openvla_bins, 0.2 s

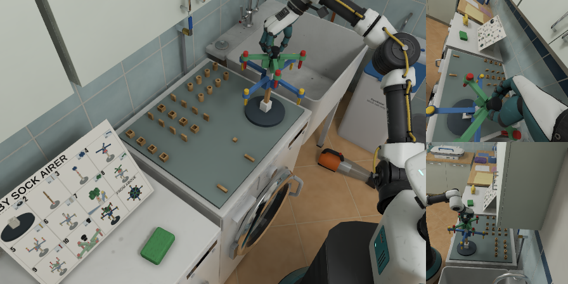R 206 -306 1172, 1 62 79, -95 26 -19, 26, tips 15 26 124, 24 67 125, 6 68 125, -10 40 63, -21 39 57. Base. Camera 1901, 0 -62 -79

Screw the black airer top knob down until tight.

129 128 128 129 156 163 31 128 129 128 127 126 128 128 127 128 128 128 127 128 129 126 128 128 128
